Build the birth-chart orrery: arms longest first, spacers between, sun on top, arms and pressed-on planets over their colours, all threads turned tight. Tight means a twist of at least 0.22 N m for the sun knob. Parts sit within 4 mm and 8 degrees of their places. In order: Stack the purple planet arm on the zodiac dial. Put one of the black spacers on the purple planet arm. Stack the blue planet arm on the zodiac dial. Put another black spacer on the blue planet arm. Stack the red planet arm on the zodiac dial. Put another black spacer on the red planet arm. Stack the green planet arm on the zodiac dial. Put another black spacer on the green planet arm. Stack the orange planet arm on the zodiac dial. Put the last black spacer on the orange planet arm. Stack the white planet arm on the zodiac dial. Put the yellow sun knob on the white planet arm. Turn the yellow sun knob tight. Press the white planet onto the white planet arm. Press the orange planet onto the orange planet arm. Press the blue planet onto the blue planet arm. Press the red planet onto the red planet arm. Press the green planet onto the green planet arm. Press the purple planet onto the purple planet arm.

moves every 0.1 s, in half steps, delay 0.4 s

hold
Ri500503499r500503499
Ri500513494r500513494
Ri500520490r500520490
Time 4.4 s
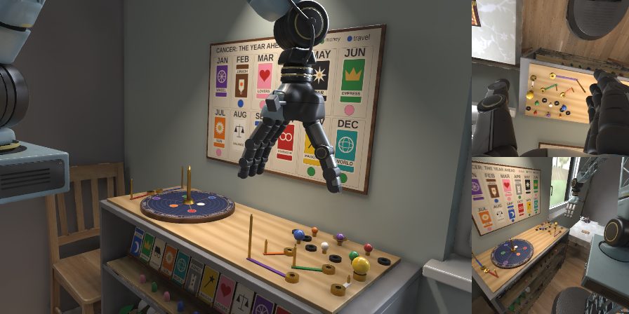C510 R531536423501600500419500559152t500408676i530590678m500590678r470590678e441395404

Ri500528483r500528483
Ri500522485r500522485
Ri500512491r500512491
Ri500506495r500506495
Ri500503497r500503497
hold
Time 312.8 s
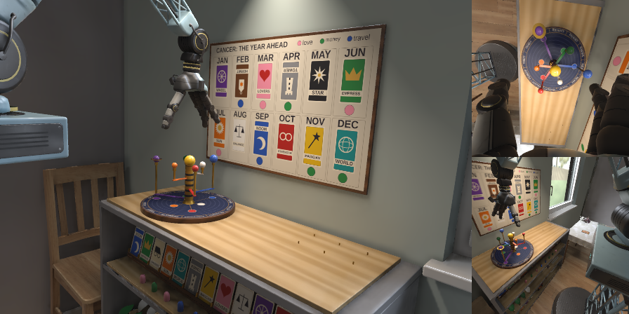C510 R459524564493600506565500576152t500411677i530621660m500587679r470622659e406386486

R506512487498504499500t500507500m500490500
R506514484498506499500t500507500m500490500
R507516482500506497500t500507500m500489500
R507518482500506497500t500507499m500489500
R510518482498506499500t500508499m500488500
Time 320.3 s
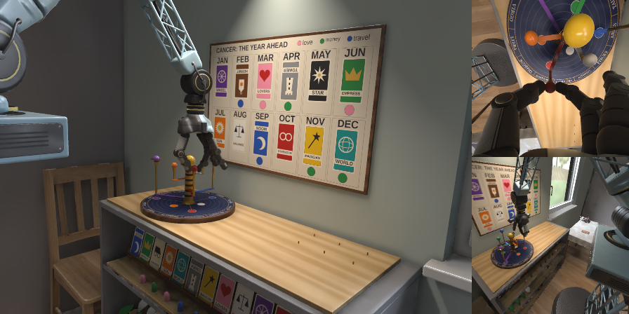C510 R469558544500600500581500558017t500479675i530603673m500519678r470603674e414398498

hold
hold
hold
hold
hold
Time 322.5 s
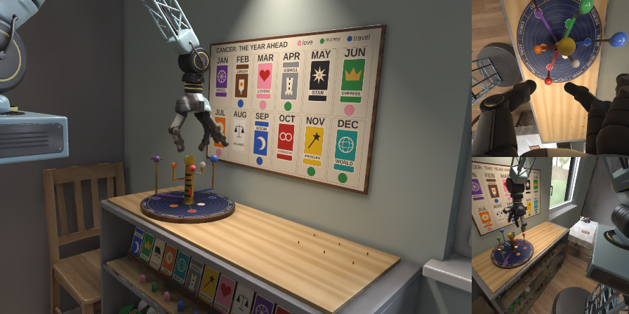C510 R464537551499600503581499559060t500457676i530622659m500541678r470619662e405388489

R490476523
R495488512502500501500
R498494506502500501500
R500498503
hold
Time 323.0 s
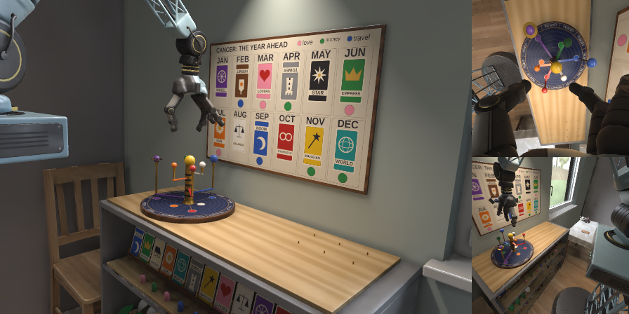C510 R458525563496600506581500558074t500450676i530625657m500547678r470624657e402386487

hold
hold
hold
hold
hold
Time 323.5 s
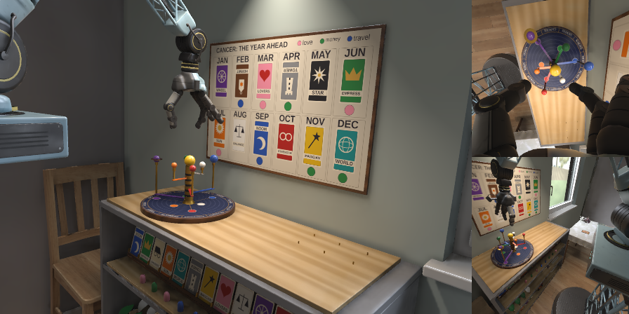C510 R458523565495600507581500558074t500450676i530625657m500547678r470624657e403386487

hold
hold
hold
hold
hold
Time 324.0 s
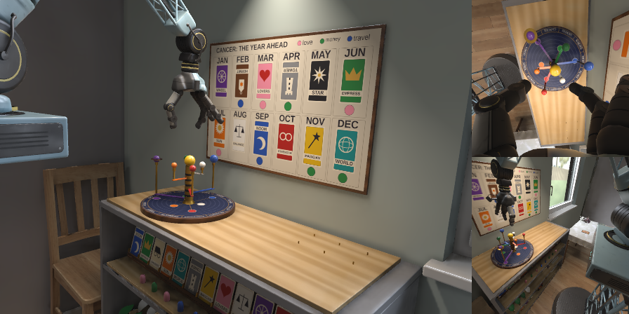C510 R458523565495600507581500558074t500450676i530625657m500547678r470624657e403386487

done
